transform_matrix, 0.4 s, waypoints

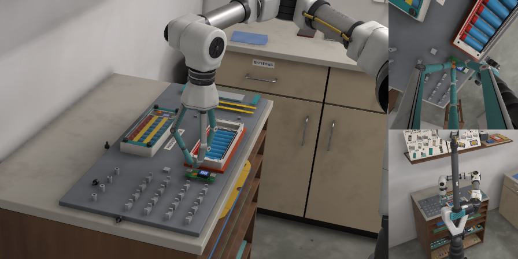R 489 -68 55, 0 0 -100, -100 -7 0, 7, tips 0 -9 199, 10 6 199, -8 5 199. Base. Camera 110 1169 757, 27 -86 -43, -94 -33 7
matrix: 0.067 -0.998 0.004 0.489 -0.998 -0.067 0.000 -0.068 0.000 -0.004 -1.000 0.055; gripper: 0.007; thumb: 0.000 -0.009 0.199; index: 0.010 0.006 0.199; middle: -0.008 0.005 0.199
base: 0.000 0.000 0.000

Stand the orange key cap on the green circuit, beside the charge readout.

matrix: 0.058 -0.998 -0.004 0.487 -0.998 -0.058 -0.004 -0.068 0.004 0.004 -1.000 0.050; gripper: 0.000; thumb: 0.000 0.001 0.196; index: -0.003 -0.002 0.194; middle: 0.005 -0.003 0.194
